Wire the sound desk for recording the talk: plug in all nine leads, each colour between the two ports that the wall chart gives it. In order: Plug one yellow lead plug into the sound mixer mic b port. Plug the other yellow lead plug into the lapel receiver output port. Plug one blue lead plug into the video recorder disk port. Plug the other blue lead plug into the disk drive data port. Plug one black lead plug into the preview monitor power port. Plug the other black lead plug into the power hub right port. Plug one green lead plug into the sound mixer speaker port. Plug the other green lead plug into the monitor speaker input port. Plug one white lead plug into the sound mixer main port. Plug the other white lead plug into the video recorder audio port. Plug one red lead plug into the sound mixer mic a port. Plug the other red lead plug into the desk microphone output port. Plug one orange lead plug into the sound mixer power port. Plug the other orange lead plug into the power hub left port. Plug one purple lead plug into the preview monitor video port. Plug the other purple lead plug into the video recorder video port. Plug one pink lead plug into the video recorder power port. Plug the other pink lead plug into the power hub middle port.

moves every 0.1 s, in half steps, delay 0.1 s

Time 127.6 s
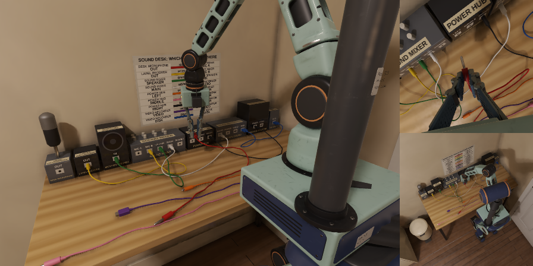C521 R489578448498598517598499518014e541448398

R402520464499484502500
R402518466499486502500
R402518466499486502500
R402518464502484501500
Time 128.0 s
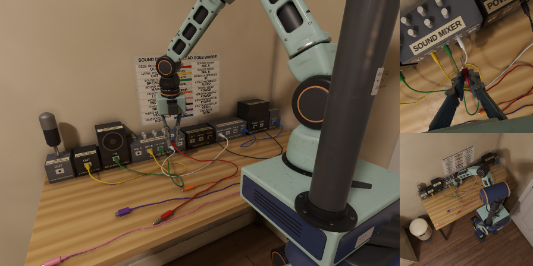C521 R467582440496599516596499529014e529454402

R404518465501486503500
R404520467499486502500
R418530480499484502500
R437540492499484502500
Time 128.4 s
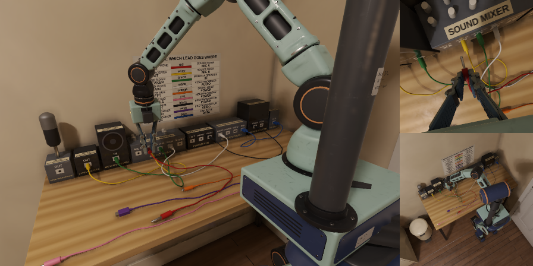C521 R446587434494599516592499540014e516463404

R465542510501488503500
R486536523501490503500
R495522522
R498510514
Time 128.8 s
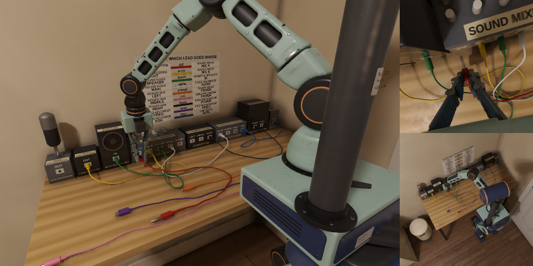C521 R441595437492599515589500546014e512470407

hold
R501500503
hold
hold
R499500510
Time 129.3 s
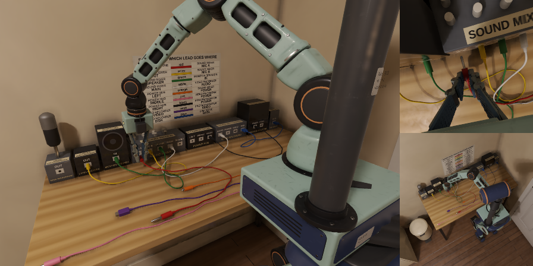C521 R441595438492598516589500546014e512470408

R498502518
R498502520
R493500517500498500500
R488498519
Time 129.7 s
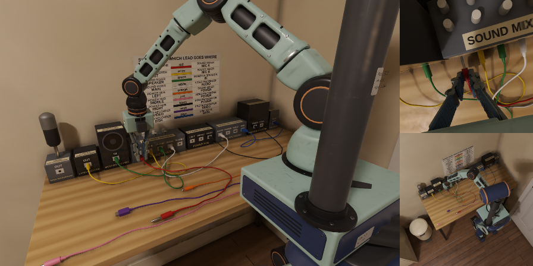C521 R441595441492599515589500546014e512472410

R488500524e499516516
R489500520
R488500524
R489498520
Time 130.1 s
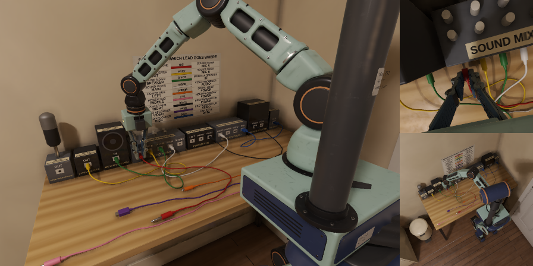C521 R439595445492599515588500547014e511475412

R488498525
R484498530
R483498534
hold
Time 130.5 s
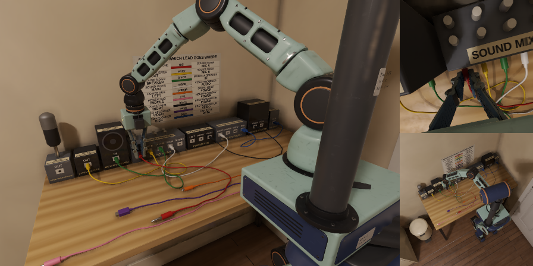C521 R437595447493599514588499547014e511477414

R493498517
R498500508
R503502497
R504502495
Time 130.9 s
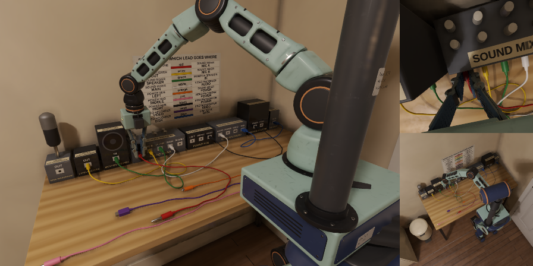C521 R437595447492599515588500547014e511476413

hold
hold
R503500499501500498510
R503498499
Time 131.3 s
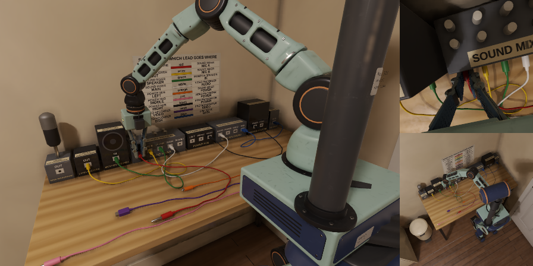C521 R438595447492598516588500547015e511475413

R504480495
R507460485500498500500
R515450467500488500500
R522454452500478500500
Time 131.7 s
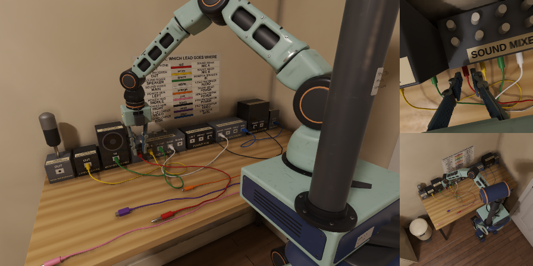C521 R439588444491598516586500550024e514470410

R525474447498470499500
R526492445498464499500
R524500445498462499500
R527500443500462500500
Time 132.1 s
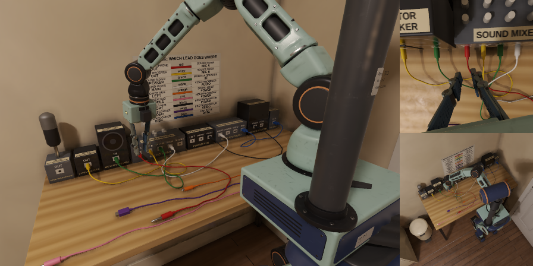C521 R445585432488598512571500571024e521462407

R527500443500464500500e528480498
R527500442498464499500e525484500
R527502443498462499500e522484497
R527502442498462499500e521486494
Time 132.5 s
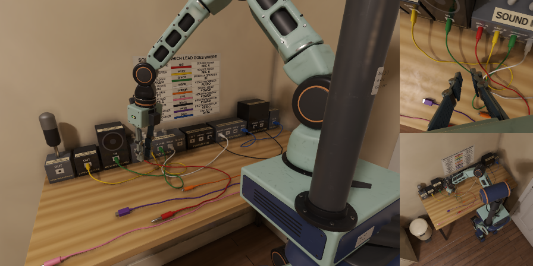C521 R451585419484598508548500588024e527457406

R527502442500464500500e521486494
R527502442501464498500
R528502440499462497500
R528504440498462499500
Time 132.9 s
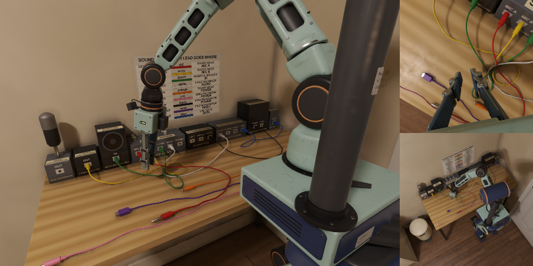C521 R457585406483599504521499598024e531454404

R528502440498464499500
R530502440500464500500
R530504440500464500500
R529504438498462499500
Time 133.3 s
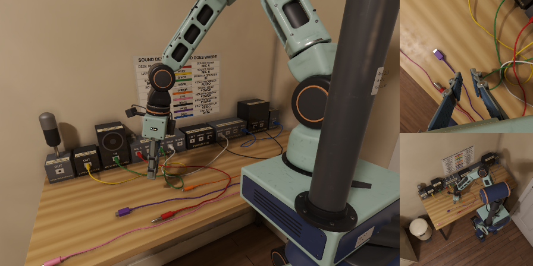C521 R463586392483598500493499600024e534452401

R529502438498462499500
R530502440498464499500
R527502442498464499500
R527504443500466500500
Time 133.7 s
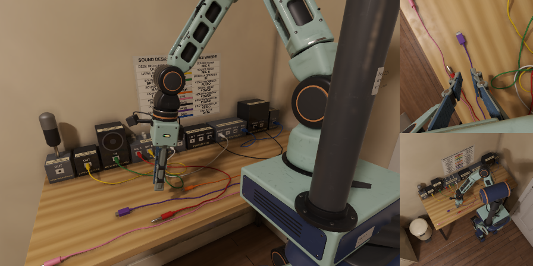C521 R470586379484598494465500594024e535451400

R522504452500472500500
R517502466498478499500
R511500480498488499500
R505500491500494500500
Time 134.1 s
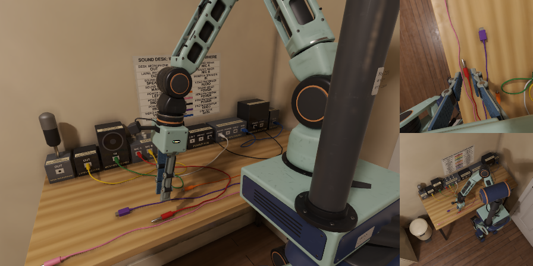C521 R473587371485598491450500587024e535450399

R502500494
hold
hold
hold
R503518505499500497497
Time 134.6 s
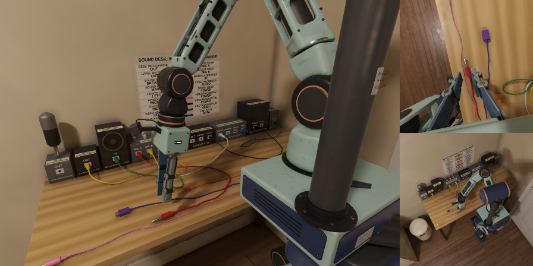C521 R474587370485598491449500586024e535450399

R506538508e474518515
R506554508500500500500e460522506
R509560505
R505550504
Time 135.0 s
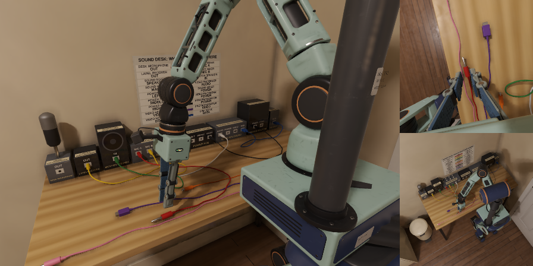C521 R475596372486599491449501586021e527455400

R501536503
R502526501
R500520500
R500512500
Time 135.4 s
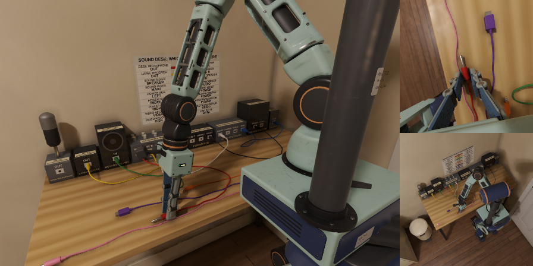C521 R475603372485598491449500586020e521457398

R499510502500500500479
hold
hold
hold
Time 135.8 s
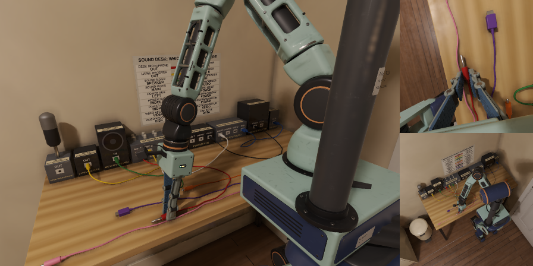C521 R476603372486598490449501586014e521457399

hold
hold
hold
hold
R484492510502508501500
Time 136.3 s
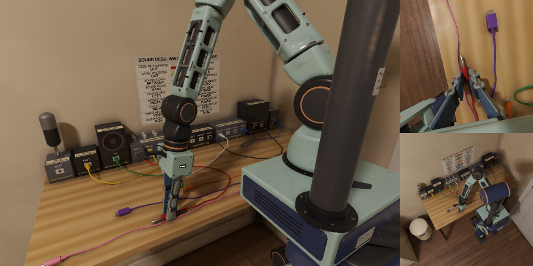C521 R476603372486598490449502586014e521457399

R470474515502516501500
R455454515502522501500
R448440517502530501500
R441448519500534500500
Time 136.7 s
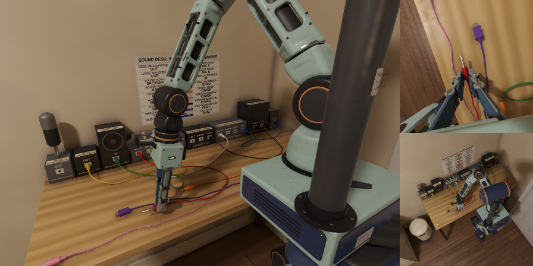C521 R467594375484599494464500593014e526454399

R437464520498536499500
R437478520500536500500
R439488518502536501500
R440494516502536501500
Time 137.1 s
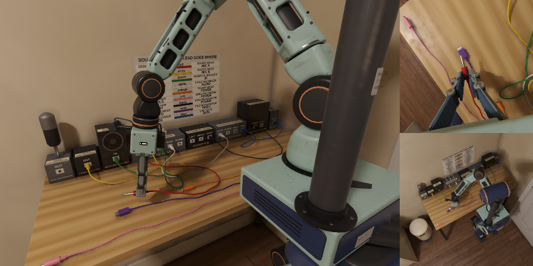C521 R453589379484599498491500600014e522456397

R439496518499536502500
R441496519499536502500
R441498519500536500500
R439498518502536501500e463522492
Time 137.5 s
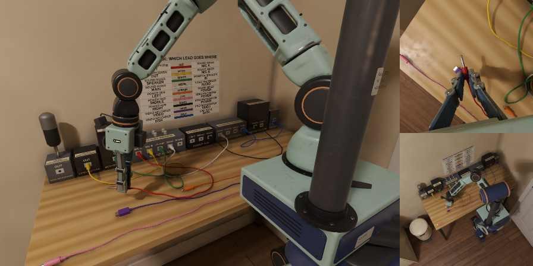C521 R440588383484599502518501598014e515460395

R439498518502536501500
R441498519502536501500
R440498516502536501500
R440498516501534503500
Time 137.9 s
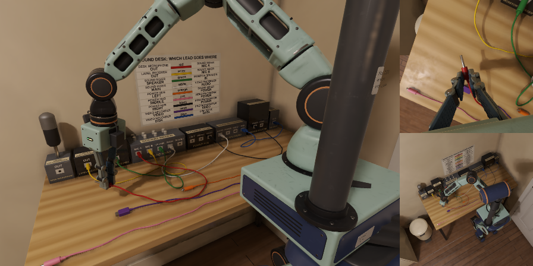C521 R427587387486599508545500590014e506465393

R439498518499536502500
R439498518500536500500
R439498518502536501500
R440498516501534503500
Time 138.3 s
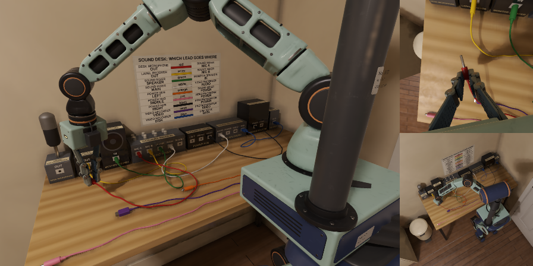C521 R414587391489599511567499574014e497474390

R442498517501534503500
R444498518502534501500
R446498516500532500500
R456498513499526502500
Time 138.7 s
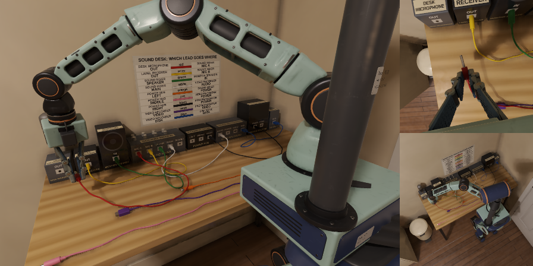C521 R401586395492599514584499554014e489485386

R470500509501518503500
R486500504
hold
hold
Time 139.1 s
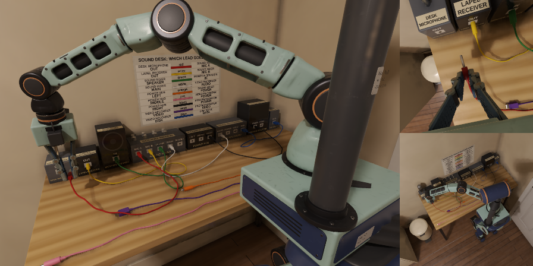C521 R397586396492599515588500547014e486489384

R499498502500502500500
hold
hold
hold
B501503500
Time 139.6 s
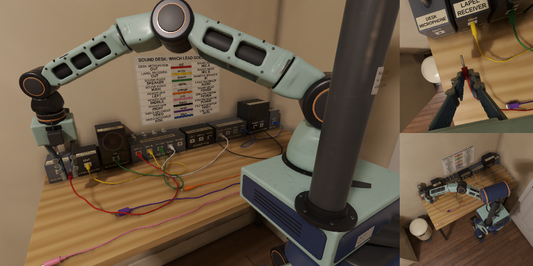C521 R397586396492599515588500547014e486489384

B506511499
R498502499 B512519498
B516525498
B516526498
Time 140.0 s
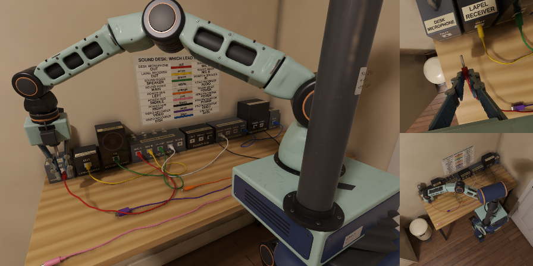C521 R389586398492599515589500546014e477489385

B513522498
B509514498
hold
hold
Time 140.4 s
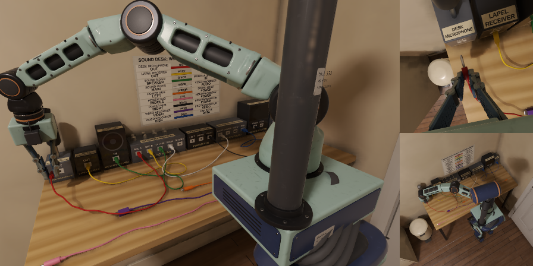C521 R381586399493599515589499546014e469489386

hold
hold
hold
hold
R497516510
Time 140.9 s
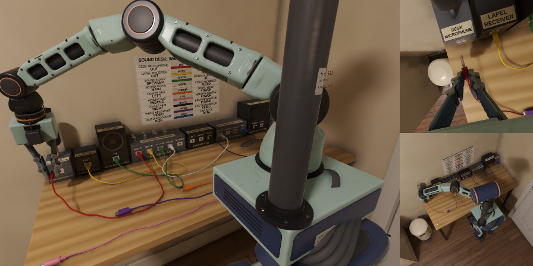C521 R382586399492599515589500546014e470489386

R494532519
R494538525
R494532525
R496518520
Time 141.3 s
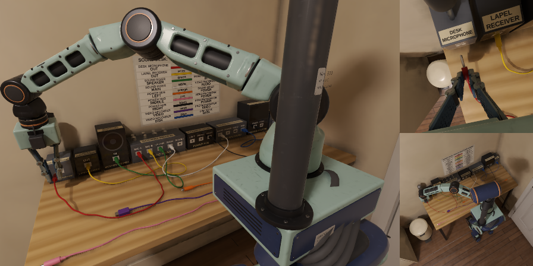C521 R381592403493599515589500546014e468495388

R496508511
R498500506
hold
hold
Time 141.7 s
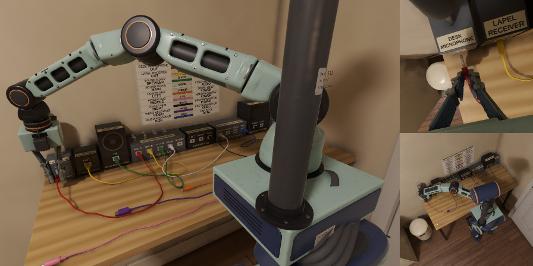C521 R380594405492599515589500546014e468496389

hold
R498500508
R495500515
R494502519
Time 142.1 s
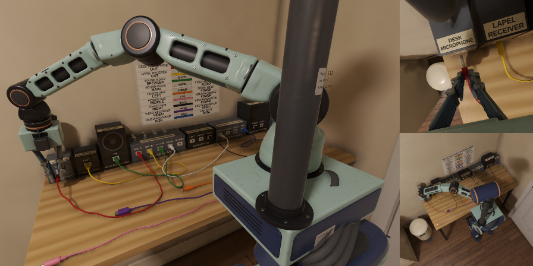C521 R380594407492599515589500546014e468497389

R492502518
R490500520
R488500524
R489500522
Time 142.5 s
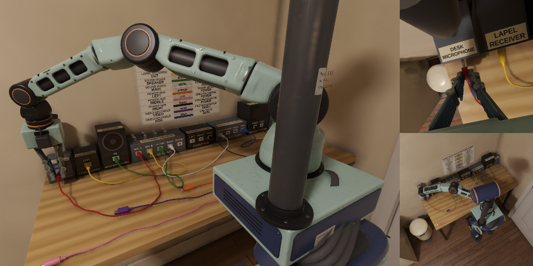C521 R378594410493599515589500546014e467501390

R488500524
R489500522
R487500527
R483498533
